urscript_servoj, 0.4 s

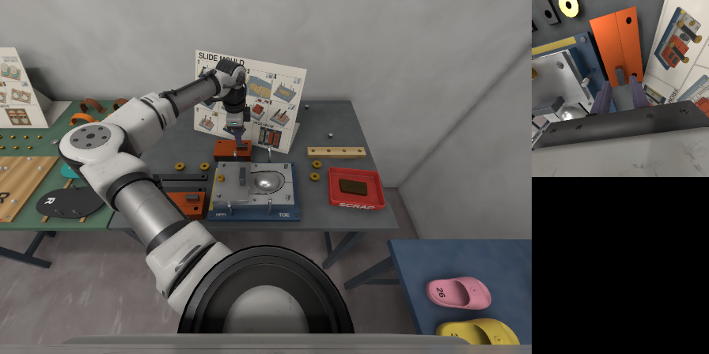R joints -54 96 96 90 -96 -84 55, 794 94 86, 1 0 -100, 100 0 1, 32. Torso joints 648. Base. Head 0 54. Camera 243 0 610, 58 0 -81, 0 -100 0
servoj([-0.9463, 1.6708, 1.6694, 1.5642, -1.6679, -1.4667, 0.9673])
rq_move(181)
set_torso([0.648])
set_base([0.000, 0.000, 0.0000])
set_head([0.0009, 0.9487])

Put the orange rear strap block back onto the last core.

servoj([-0.9478, 1.6670, 1.6722, 1.5674, -1.6613, -1.4623, 0.9621])
set_head([-0.0014, 0.9482])
